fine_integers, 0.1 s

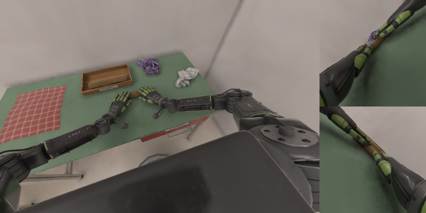R 514 -76 820, 42 24 -88, 76 44 48, 29, tips 55 104 74, 27 145 94, 4 150 105, -18 145 98, -40 123 85. L 509 80 822, 42 -23 -88, -76 44 -48, 29, tips 55 -104 75, 27 -145 96, 4 -151 104, -17 -145 98, -40 -123 85. Base. Head -18 58. Camera 87 -21 1433, 50 -16 -85, -31 -95 0
51444,-7551,82025,14074,24464,6184,2891,5518,10382,7409,2681,14529,9446,421,15017,10479,-1782,14490,9771,-4031,12323,8510,50949,8049,82153,-14127,24352,-6106,2917,5521,-10379,7455,2694,-14475,9553,450,-15118,10447,-1747,-14454,9832,-3979,-12262,8507,0,0,0,-3127,10119

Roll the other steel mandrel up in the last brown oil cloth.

51395,-7631,81704,14121,24536,6039,2681,5521,10375,7417,2682,14114,9933,421,15116,10379,-1798,14547,9722,-4030,12246,8566,50836,8077,81666,-14247,24497,-5903,2760,5549,-10342,7419,2694,-14275,9853,480,-14962,10631,-1767,-14371,9821,-3975,-12251,8520,3,-1,1,-3109,10119
